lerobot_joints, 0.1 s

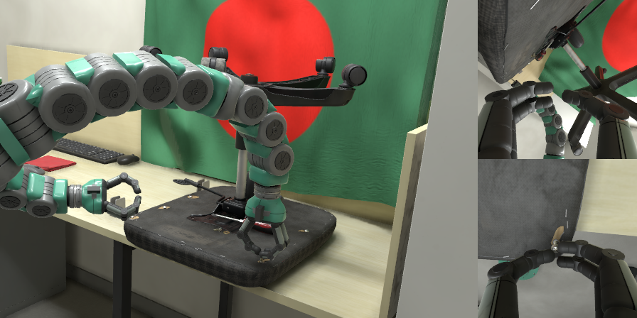R joints 18 19 11 12 -12 24 60, 646 -588 84, 0 0 -100, -4 -100 0, 2, tips 0 -12 128, 12 9 130, -12 6 129. L joints -9 17 -29 29 5 -30 -101, 681 -235 152, 58 -82 1, 58 42 70, 11, tips 0 15 130, 12 -13 131, -12 -14 131. Camera -406 -931 591, 90 36 -25, 39 -92 7
{"right_j1.pos": 17.8, "right_j2.pos": 18.9, "right_j3.pos": 10.8, "right_j4.pos": 12.2, "right_j5.pos": -12.2, "right_j6.pos": 24.3, "right_j7.pos": 59.8, "right_grip.pos": 1, "right_thumb_x.pos": 0.0, "right_thumb_y.pos": -11.7, "right_thumb_z.pos": 128.3, "right_index_x.pos": 11.5, "right_index_y.pos": 8.5, "right_index_z.pos": 129.6, "right_middle_x.pos": -11.5, "right_middle_y.pos": 6.0, "right_middle_z.pos": 129.5, "left_j1.pos": -9.3, "left_j2.pos": 16.7, "left_j3.pos": -29.2, "left_j4.pos": 29.4, "left_j5.pos": 5.1, "left_j6.pos": -30.3, "left_j7.pos": -101.0, "left_grip.pos": 9, "left_thumb_x.pos": 0.0, "left_thumb_y.pos": 14.7, "left_thumb_z.pos": 129.7, "left_index_x.pos": 11.5, "left_index_y.pos": -13.3, "left_index_z.pos": 130.5, "left_middle_x.pos": -11.5, "left_middle_y.pos": -13.5, "left_middle_z.pos": 131.0}

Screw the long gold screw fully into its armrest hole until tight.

{"right_j1.pos": 16.4, "right_j2.pos": 18.9, "right_j3.pos": 11.7, "right_j4.pos": 12.2, "right_j5.pos": -13.3, "right_j6.pos": 24.2, "right_j7.pos": 90.6, "right_grip.pos": 0, "right_thumb_x.pos": 0.0, "right_thumb_y.pos": -10.0, "right_thumb_z.pos": 128.2, "right_index_x.pos": 11.5, "right_index_y.pos": 6.7, "right_index_z.pos": 129.8, "right_middle_x.pos": -11.5, "right_middle_y.pos": 5.8, "right_middle_z.pos": 129.5, "left_j1.pos": -9.3, "left_j2.pos": 16.7, "left_j3.pos": -29.2, "left_j4.pos": 29.4, "left_j5.pos": 5.1, "left_j6.pos": -30.3, "left_j7.pos": -101.0, "left_grip.pos": 9, "left_thumb_x.pos": 0.0, "left_thumb_y.pos": 14.8, "left_thumb_z.pos": 129.7, "left_index_x.pos": 11.5, "left_index_y.pos": -13.6, "left_index_z.pos": 130.7, "left_middle_x.pos": -11.5, "left_middle_y.pos": -13.6, "left_middle_z.pos": 130.9}
